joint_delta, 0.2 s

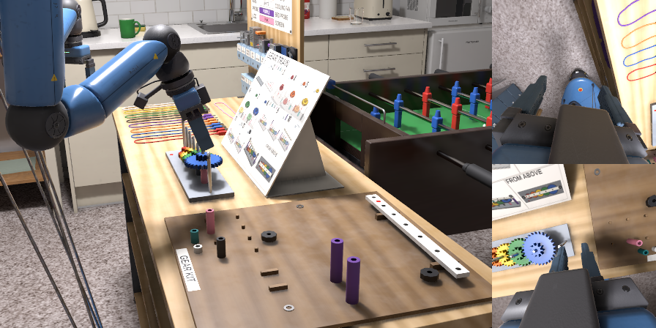R joints -21 -15 126 -13 -97 39, 387 -150 145, 32 -12 -94, -36 -93 0, 27. L joints 50 12 101 0 -113 -13, 349 538 154, 0 0 -100, 60 -80 0, 94. Torso joints 768. Base. Camera -213 -1207 524, 52 78 -34, 83 -56 -3

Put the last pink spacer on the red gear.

R566444523502535486500 L500500499500500500500 B500500500
